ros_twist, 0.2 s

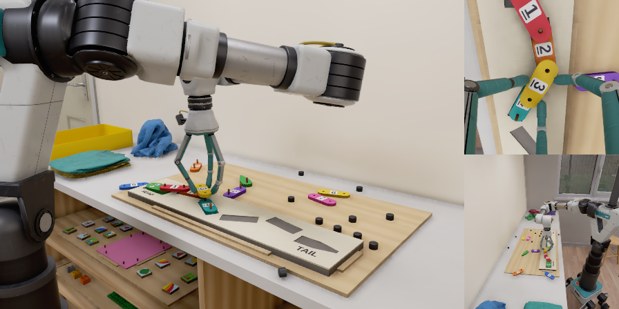R 387 -253 59, -1 -2 -100, 45 -89 1, 42, tips 0 -27 199, 23 14 199, -24 14 200. Base. Camera -555 -499 409, 95 18 -26, 17 -98 -2

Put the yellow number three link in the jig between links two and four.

twist: {linear: {x: -0.004, y: -0.002, z: -0.031}, angular: {x: 0.00, y: 0.00, z: 0.00}}
gripper: {position: 0.027}
thumb: {thumb_x: 0.000, thumb_y: 0.000, thumb_z: 0.000}
index: {index_x: 0.000, index_y: 0.000, index_z: 0.000}
middle: {middle_x: 0.000, middle_y: 0.000, middle_z: 0.000}
cmd_vel: {linear: {x: 0.000, y: 0.000}, angular: {z: 0.00}}
